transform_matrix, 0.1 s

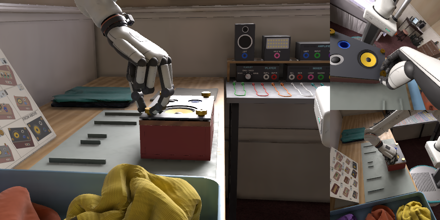R 575 106 137, 1 1 -100, -97 24 -1, 20, tips 21 46 176, 34 88 178, 8 87 178, -15 61 80, -31 59 73. Base. Camera 257 999 347, 29 -93 -23, -96 -29 -2
matrix: -0.238 -0.971 0.007 0.575 -0.971 0.238 0.007 0.106 -0.009 -0.005 -1.000 0.137; gripper: 0.020; thumb: 0.021 0.046 0.176; index: 0.034 0.088 0.178; middle: 0.008 0.087 0.178; ring: -0.015 0.061 0.080; little: -0.031 0.059 0.073
base: 0.000 0.000 0.000

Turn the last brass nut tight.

matrix: 0.156 -0.988 0.000 0.574 -0.988 -0.156 0.005 0.108 -0.005 -0.001 -1.000 0.137; gripper: 0.023; thumb: 0.021 0.045 0.176; index: 0.034 0.090 0.178; middle: 0.008 0.088 0.178; ring: -0.015 0.061 0.079; little: -0.030 0.059 0.073
